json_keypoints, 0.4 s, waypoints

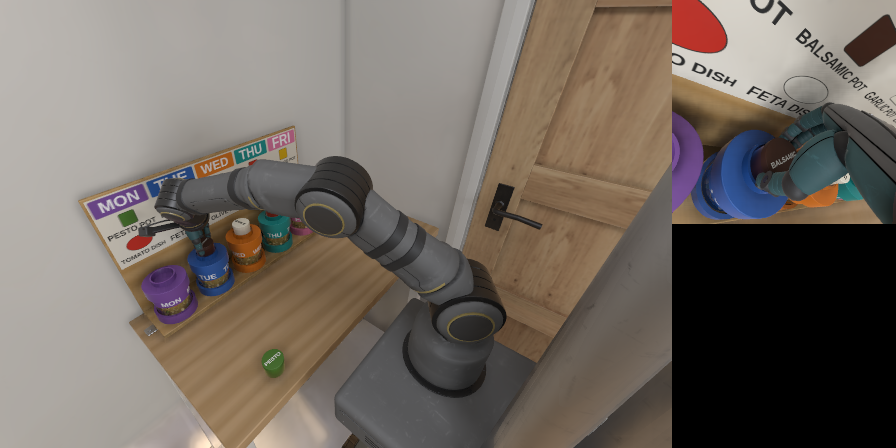R 619 142 1024, 1 0 -100, 82 -57 1, 34, tips 14 16 104, 17 62 105, 3 62 105. Base. Camera 2 372 1486, 53 -62 -58, -77 -64 -2
{"arm": {"points": [617.1, 141.6, 1143.9, 596.8, 157.0, 1023.6, 640.7, 126.2, 1024.2], "thumb": [14.4, 15.7, 104.4], "index": [17.1, 61.7, 105.1], "middle": [2.8, 62.1, 104.8]}, "base": [0.0, 0.0, 0.000]}

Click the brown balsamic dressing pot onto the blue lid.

{"arm": {"points": [617.0, 141.2, 1130.4, 601.3, 152.2, 1010.4, 633.1, 129.9, 1010.4], "thumb": [16.8, 50.1, 91.4], "index": [16.9, 38.7, 97.6], "middle": [3.8, 50.3, 101.0]}, "base": [-0.1, -0.1, 0.000]}
